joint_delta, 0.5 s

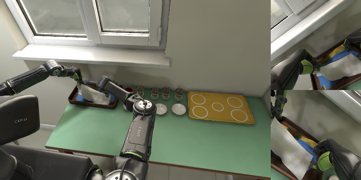R joints 76 6 -87 61 -134 59 -115, 639 39 61, 2 11 -99, 100 5 2, 29, tips 15 25 125, 24 69 125, 7 69 126, -10 41 66, -21 39 60. L joints 82 41 -84 79 65 -55 42, 643 209 134, 1 -13 -99, -100 6 -2, 0, tips 14 -40 126, 26 -46 124, 6 -51 127, -10 -43 56, -22 -42 51. Torso joints 382. Base. Camera -38 -289 819, 68 15 -71, 17 -98 -5

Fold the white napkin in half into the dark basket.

R497489518482519487506501t500500500i501500501m500500500r500500499l500500500 L502506512507517500499500t504468486i493511495m498516491r500500500l500500500 B500500500
